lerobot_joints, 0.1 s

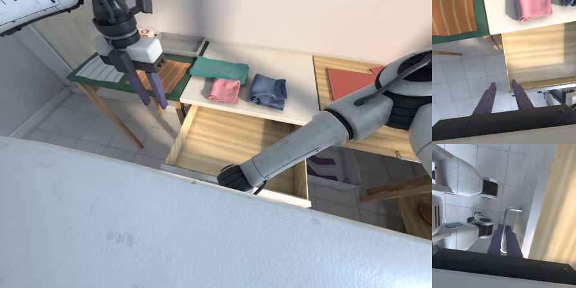R joints 91 -2 -126 120 -111 60 38, 228 -4 717, 3 -1 -100, 100 1 3, 12. L joints 98 61 -85 115 -81 99 55, 401 272 962, 0 0 -100, 0 -100 0, 45. Torso joints 320. Base. Head 14 60. Camera 134 17 1272, 48 12 -87, 25 -97 0
{"right_j1.pos": 90.7, "right_j2.pos": -2.2, "right_j3.pos": -126.5, "right_j4.pos": 120.3, "right_j5.pos": -111.3, "right_j6.pos": 60.1, "right_j7.pos": 38.2, "right_grip.pos": 9, "left_j1.pos": 98.3, "left_j2.pos": 61.2, "left_j3.pos": -85.4, "left_j4.pos": 115.3, "left_j5.pos": -81.2, "left_j6.pos": 98.9, "left_j7.pos": 54.7, "left_grip.pos": 35, "t1.pos": 320.5, "forward.pos": 0.0, "left.pos": 0.0, "turn_left.pos": 0.0, "pan.pos": 14.4, "tilt.pos": 60.2}

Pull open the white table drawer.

{"right_j1.pos": 90.1, "right_j2.pos": -2.1, "right_j3.pos": -126.4, "right_j4.pos": 120.7, "right_j5.pos": -111.8, "right_j6.pos": 59.9, "right_j7.pos": 39.3, "right_grip.pos": 0, "left_j1.pos": 98.4, "left_j2.pos": 61.3, "left_j3.pos": -85.4, "left_j4.pos": 115.3, "left_j5.pos": -81.2, "left_j6.pos": 98.9, "left_j7.pos": 54.7, "left_grip.pos": 35, "t1.pos": 320.5, "forward.pos": 0.2, "left.pos": 0.0, "turn_left.pos": 0.0, "pan.pos": 14.2, "tilt.pos": 60.1}
